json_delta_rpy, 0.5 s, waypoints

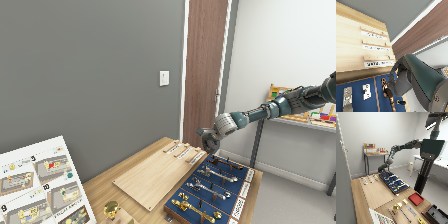R 439 -370 60, -4 -4 -100, 66 -75 0, 0, tips 17 36 106, 19 52 108, 6 44 68, -10 41 61, -21 40 56. Base. Camera 302 313 484, 45 -84 -30, -88 -48 1

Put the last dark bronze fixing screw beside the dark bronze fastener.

{"arm": {"position": {"x": -5.7, "y": 4.7, "z": -6.1}, "rotation": {"roll": 2.8, "pitch": -0.5, "yaw": 0.0}, "thumb": {"thumb_x": 0.9, "thumb_y": 1.3, "thumb_z": -1.3}, "index": {"index_x": 0.0, "index_y": -2.0, "index_z": -1.2}, "middle": {"middle_x": -0.1, "middle_y": 0.0, "middle_z": 0.4}, "ring": {"ring_x": -0.1, "ring_y": 0.0, "ring_z": 0.4}, "little": {"little_x": 0.4, "little_y": -0.1, "little_z": 0.8}}}
